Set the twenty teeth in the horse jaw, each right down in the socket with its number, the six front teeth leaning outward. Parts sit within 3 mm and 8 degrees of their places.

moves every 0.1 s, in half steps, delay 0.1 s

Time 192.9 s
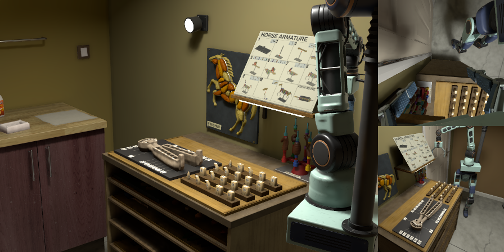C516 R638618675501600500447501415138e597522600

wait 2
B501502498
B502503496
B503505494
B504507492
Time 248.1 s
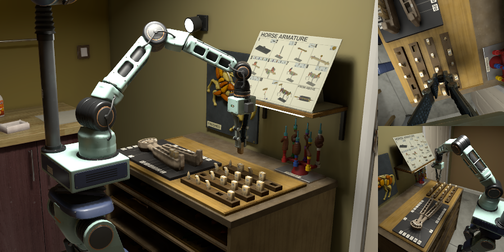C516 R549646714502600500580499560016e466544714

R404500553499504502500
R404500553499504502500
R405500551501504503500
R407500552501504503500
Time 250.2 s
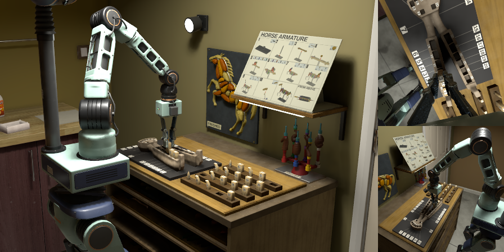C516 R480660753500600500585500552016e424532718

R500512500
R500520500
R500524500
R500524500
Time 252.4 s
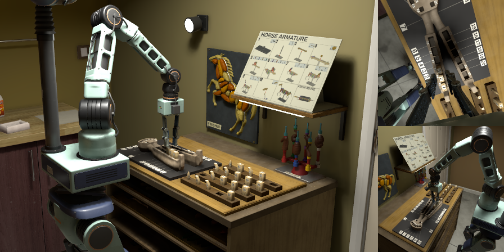C516 R484657749500600500585500553028e425530716

R572494426500496500500
R572498426500494500500
R575500426
R572500426498496499500e542510501
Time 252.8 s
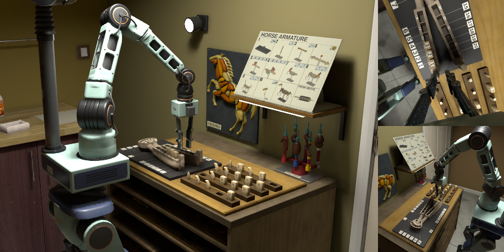C516 R499655733500600500583500556028e435529712

R573500425498494499500
R572500426
R573502425499496497500
R572504426499494497500
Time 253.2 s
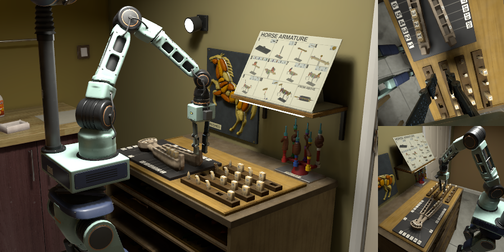C516 R515655717500600500581500558028e446532711

R572510426
R564524434500496500500
R554538444
R533548465499498497500
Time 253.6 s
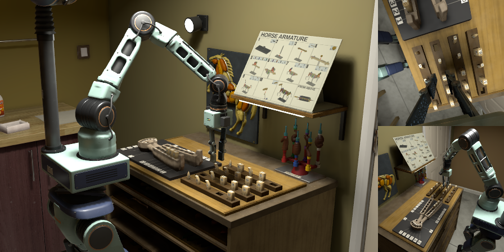C516 R530658700500600500579500561028e459537708

R515548483499498497500
R504536496
R503522499
R500512500
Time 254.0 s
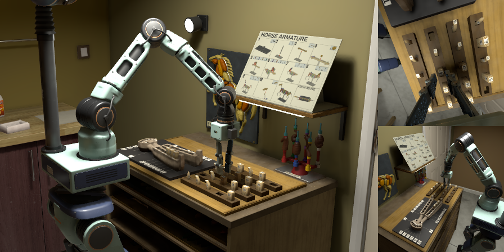C516 R535668695500600500578500562028e468542708

hold
hold
hold
R500516500
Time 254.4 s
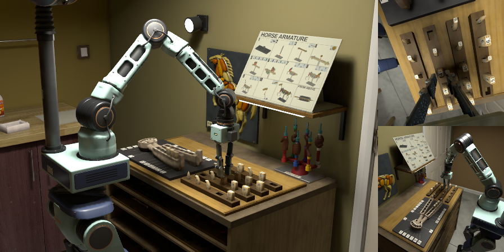C516 R535669695501600500578500562028e468543709

R500532500
R500534500
R500526500
R498514499
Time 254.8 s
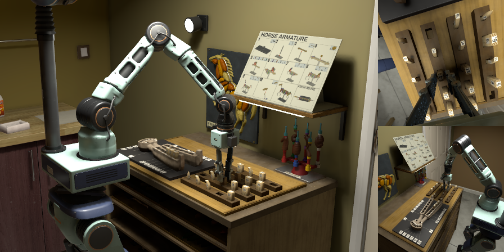C516 R535675695500600499578500562028e471545709

hold
hold
R502500501501500498472
hold
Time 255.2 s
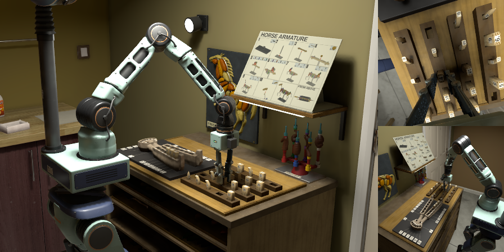C516 R535676695501600500578500562028e472546709

hold
hold
hold
hold
